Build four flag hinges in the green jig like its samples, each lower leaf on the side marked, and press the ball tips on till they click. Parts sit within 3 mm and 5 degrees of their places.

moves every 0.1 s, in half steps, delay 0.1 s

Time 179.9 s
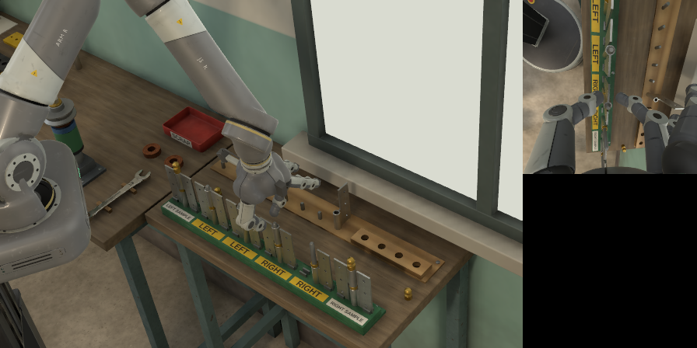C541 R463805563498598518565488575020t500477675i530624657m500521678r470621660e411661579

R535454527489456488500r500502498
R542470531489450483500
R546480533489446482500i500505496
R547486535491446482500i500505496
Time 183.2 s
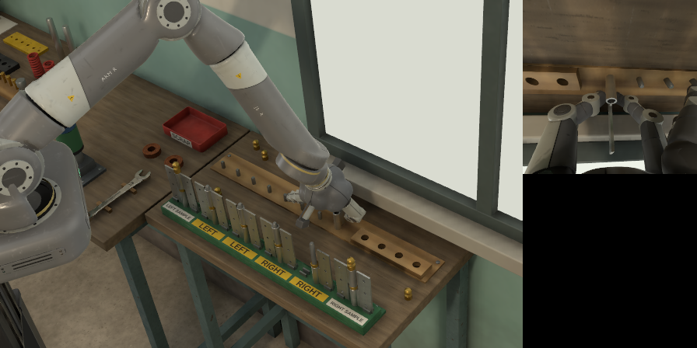C541 R501835590523590536424494565006t500484676i530625657m500513678r470624657e435687573

Rt500506500
Rt500502499m500496498
Rt500505497i500495504m500489495r500495504
Rt500509495i500493506m500483491r500493506
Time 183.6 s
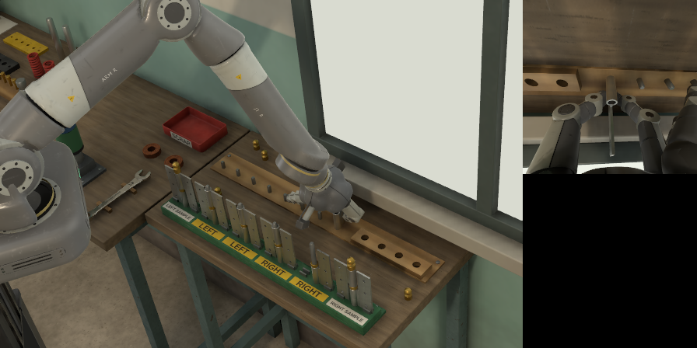C541 R501835589524590536424494565000t500487677i530625657m500511679r470624657e435687573

R500496500i500493506r500493506
R500476500t500508496i500492506m500486493r500492506
R498454499500502500500t500507497i500492506m500488495r500492506
R492434497499518502500t500506497i500492506m500489495r500492506
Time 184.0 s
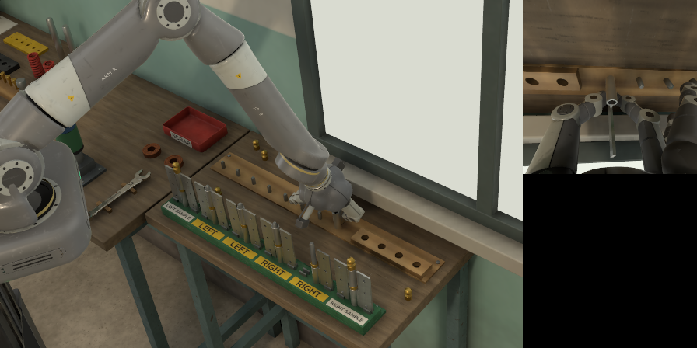C541 R501833590524590536424494565000t500488676i530617664m500509678r470617664e435686573

R484426497496534505500i500492505r500492505
R484438499495538507500i500492505m500490495r500492505e456440506
R484458497492538510500t500506498i500492504r500493504e462460512
R487468495492538512500i500492504m500490496r500493504e459476528
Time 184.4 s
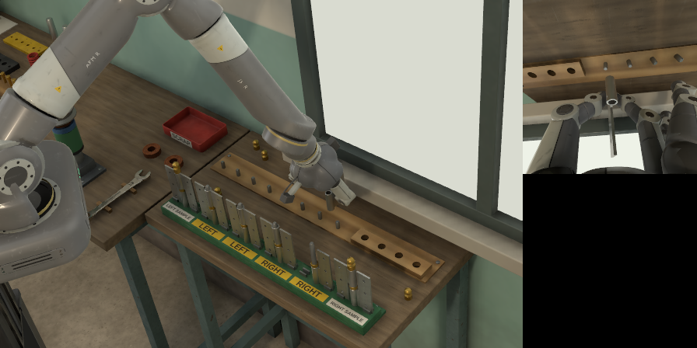C541 R499819589528592529439493579000t500487675i530607670m500509678r470606671e426673573

R488470498493534514500i500493504r500494503e454494548
R486474497492528516500i500493503e454508560
R489476496492526516500r500496501e455518563
R489476496493528519500r500496501e462522555
